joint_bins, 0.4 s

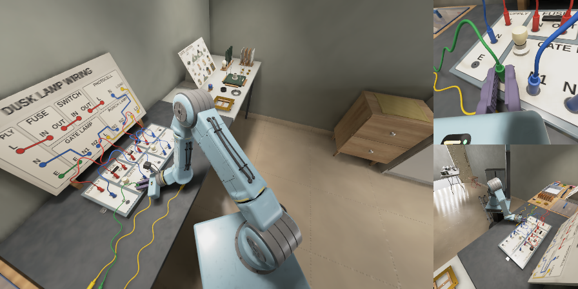R joints -20 56 18 126 106 77 -30, 395 411 50, 7 97 -22, 100 -8 -1, 12. Torso joints 494. Base. Camera 14 163 678, 63 -17 -76, -26 -97 0

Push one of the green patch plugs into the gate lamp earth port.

128 129 128 128 128 129 127 0 128 128 128 128
